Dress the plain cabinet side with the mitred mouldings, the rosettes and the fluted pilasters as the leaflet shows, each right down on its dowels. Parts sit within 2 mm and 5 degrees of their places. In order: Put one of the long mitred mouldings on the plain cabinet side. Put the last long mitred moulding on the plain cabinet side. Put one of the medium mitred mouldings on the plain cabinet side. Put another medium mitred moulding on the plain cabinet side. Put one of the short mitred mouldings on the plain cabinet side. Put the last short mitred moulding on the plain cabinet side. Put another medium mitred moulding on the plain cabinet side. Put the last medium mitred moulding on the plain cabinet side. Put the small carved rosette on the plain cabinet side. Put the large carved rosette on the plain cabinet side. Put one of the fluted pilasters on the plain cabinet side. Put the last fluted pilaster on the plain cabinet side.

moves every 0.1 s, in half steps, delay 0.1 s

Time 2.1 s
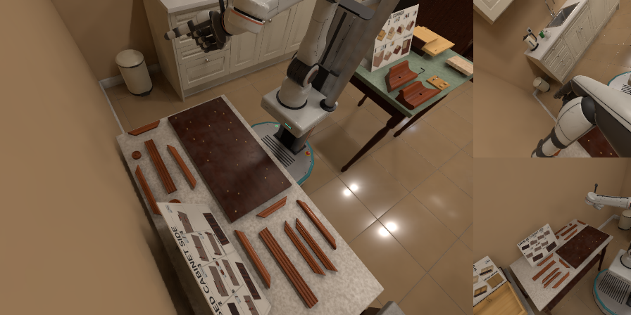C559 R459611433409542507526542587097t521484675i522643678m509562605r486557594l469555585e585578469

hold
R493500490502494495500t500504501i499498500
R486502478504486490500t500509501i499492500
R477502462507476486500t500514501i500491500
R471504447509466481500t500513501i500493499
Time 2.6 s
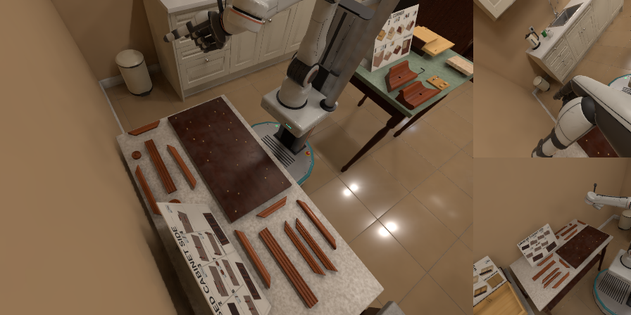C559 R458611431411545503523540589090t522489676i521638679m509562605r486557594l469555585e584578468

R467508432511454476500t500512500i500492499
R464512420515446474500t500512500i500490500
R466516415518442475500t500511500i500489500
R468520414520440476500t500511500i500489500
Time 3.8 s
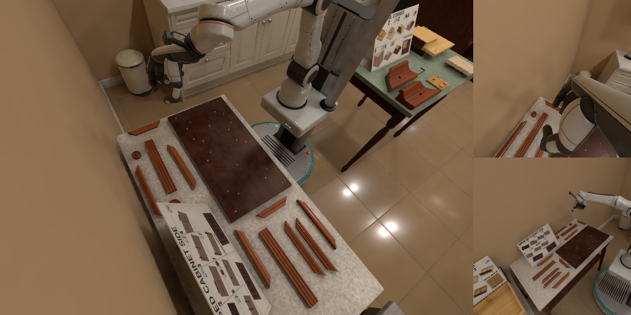C559 R446634380474589462428508568029t523529661i524597657m509562605r486557594l469555585e567582453

R502582449520438491500t502511495
R505590455521438493500t501509498
R507600460520438496500t500500501i501494498m500500499r500500499l501501499
R509608466520438496500t500499500i500499500m500500501r499500500l501500500
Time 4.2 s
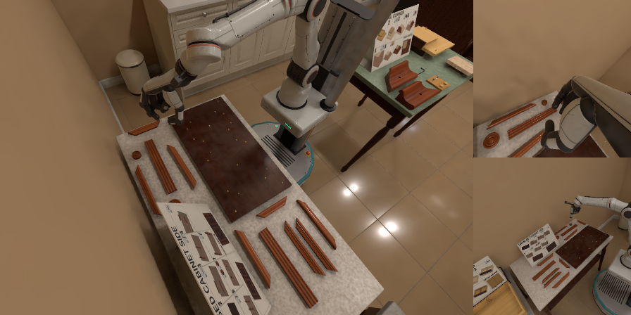C559 R448653369498596473405506530016t524539655i524592657m509562605r486557594l469555585e561585448

R511618474520438496500t500500499i500498499m500500501
R513626479518440497500t501511496i501492497m500500498r500501497l500500498
R517632488514444498500t501503499i500501500m500501500r501500500l500501500
R517630495513448499500r500500501l500500501
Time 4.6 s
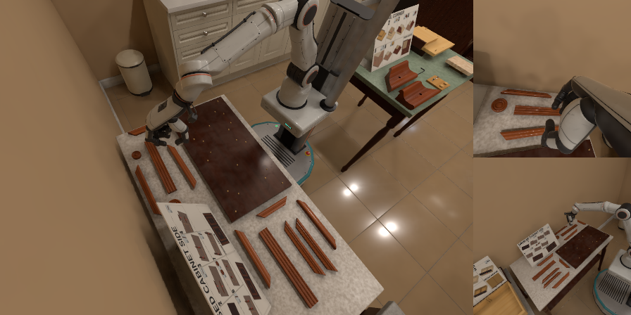C559 R450678363510599492401509485013t524541654i525589655m509561605r486557593l470555584e553590443

R516616502511460500500t500497502l500500501
R514598507507472501500m500500501
R512574508503482501500
R509554507500490500500l501500500
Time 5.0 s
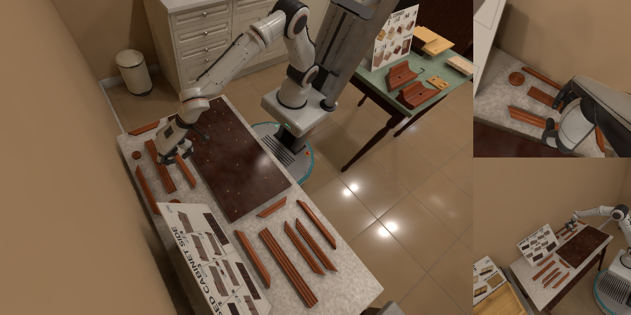C559 R453703363511599505411512456013t525542655i525591656m509562605r486557594l469556585e547595439

R504534505
R502522504
R501512502
R503508501
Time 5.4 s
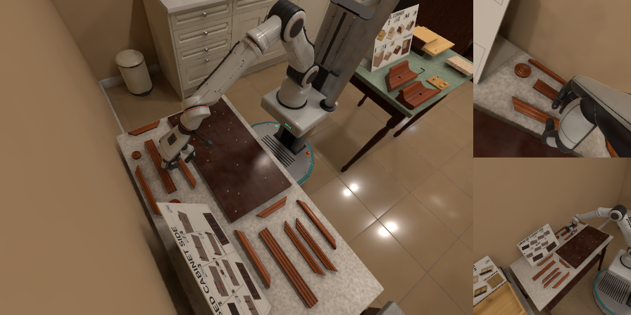C559 R454712364511599506413513452013t525542655i525591656m509562606r486557594l470556585e545596438

hold
hold
R501498502
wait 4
R502496504
hold
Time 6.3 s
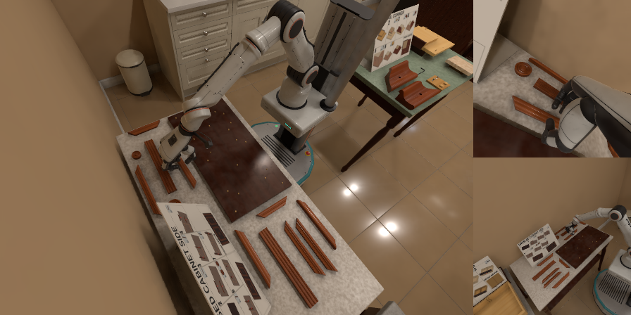C559 R454714364511599506413512452013t525542655i525591656m509562606r486557594l470556585e545597437

hold
hold
Rt500503500i500498501
R498502501t500503499i500498500m500500499r500500499
R494506502t501510496i501491496m500500496r500501497l500500497
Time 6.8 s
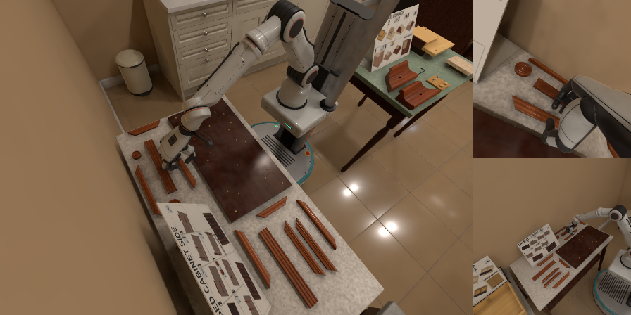C559 R454713364511599506413512452012t525543655i525591657m509562605r486557594l470556585e545597438

R493508503t500502499i500497499m500500499r500500499l500500499
R494504502t500506497i501492497m500500498r500501497l500500498
R496504502t499496502i499503502m500500503r500500502l501500502
R499504503501498502500
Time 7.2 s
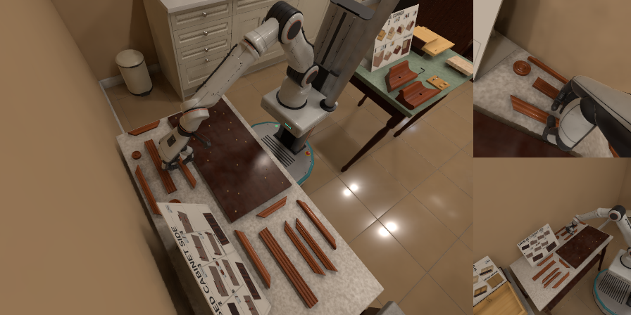C559 R453715364511599506413513452002t525550652i526584654m509562603r486557591l469556583e544598437

R501506502
R501506502t500498501
R501508502
R501508502
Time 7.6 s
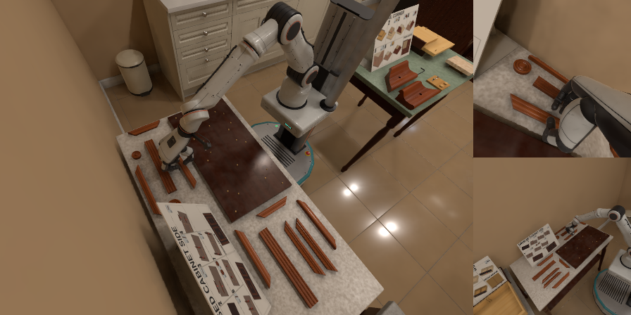C559 R453717364510599506413512452009t524545654i525588656m509562605r486557594l470556585e543598437

R501508502
R501506502
R501506502
R501508502
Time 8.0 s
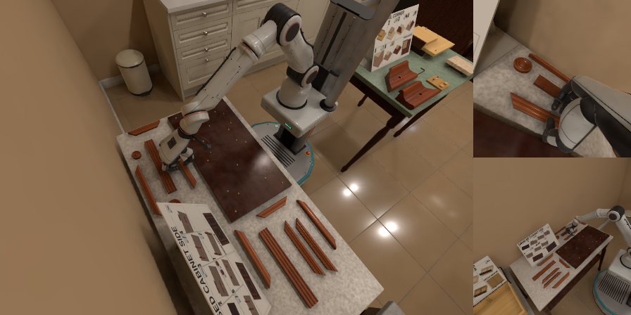C559 R453719364510599506413512452009t524545655i525588656m509562605r486557594l470556585e542599436

R501508502
R503508501
R503506501
R501498502
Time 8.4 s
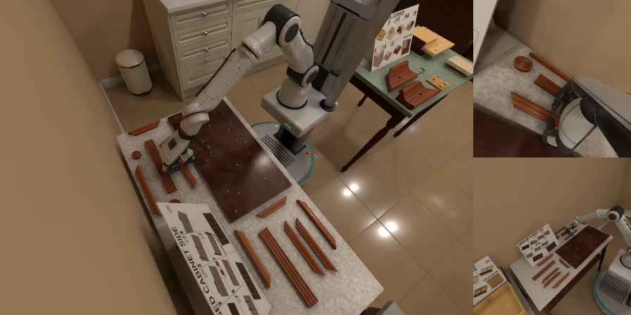C559 R453720364510599506413512452009t524545654i525588656m509562605r486557594l470556585e542599436

hold
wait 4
R503496501t500506500i500496500
R503494501
Ri500495500
